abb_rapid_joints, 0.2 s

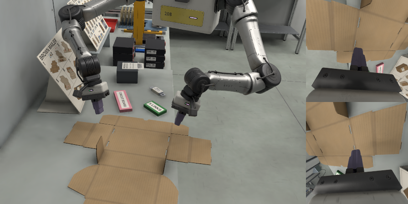R joints 71 35 -91 83 80 -54 39, 607 -149 106, 20 33 -92, 19 -94 -29, 0. L joints 41 33 -50 100 52 -83 61, 541 153 108, 21 -25 -95, 20 -94 29, 0. Torso joints 378. Base. Camera 1438 373 762, -80 -29 -53, -37 93 5
T_ROB_R: MoveAbsJ [71.0,35.4,-90.9,83.3,80.0,-54.3,38.5], vmax, fine, tool0;
T_ROB_R: g_MoveTo 0.0;
T_ROB_L: MoveAbsJ [41.1,33.1,-50.3,99.6,52.2,-83.0,61.5], vmax, fine, tool0;
T_ROB_L: g_MoveTo 0.0;
Set_torso [378.0];
Set_base [0.0,0.0,0.0];

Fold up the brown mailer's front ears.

T_ROB_R: MoveAbsJ [73.5,40.7,-95.2,91.1,78.6,-61.7,40.2], vmax, fine, tool0;
T_ROB_R: g_MoveTo 0.5;
T_ROB_L: MoveAbsJ [39.1,37.6,-52.2,108.5,53.2,-91.3,65.5], vmax, fine, tool0;
T_ROB_L: g_MoveTo 0.5;
Set_base [-0.1,0.0,0.0];
